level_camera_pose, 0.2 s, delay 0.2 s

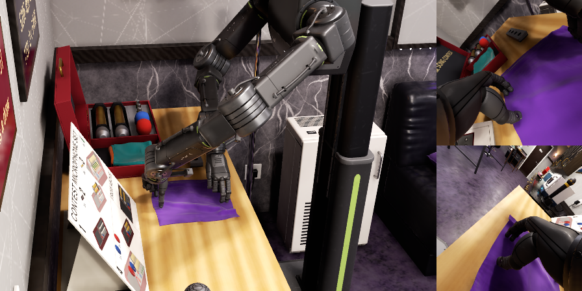R 38 896 1389, 1 100 -1, 21 -1 -98, 42, tips 12 12 104, 20 67 105, 5 67 105, -8 34 55, -18 33 50. L -134 896 1359, 0 100 0, 21 0 -98, 42, tips 12 -12 104, 20 -67 106, 5 -67 106, -9 -34 55, -18 -33 50. Base. Camera 911, 1 47 88, 100 -3 0
R509724597501600499521499402042t500500500i500500500m500500500r500500500l500500500 L467724590500600500521500402042t500500500i500500500m500500500r500500500l500500500 B500500500

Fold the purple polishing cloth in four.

R510725597501600499521498402042 L467725590500600500521500402042i500499499
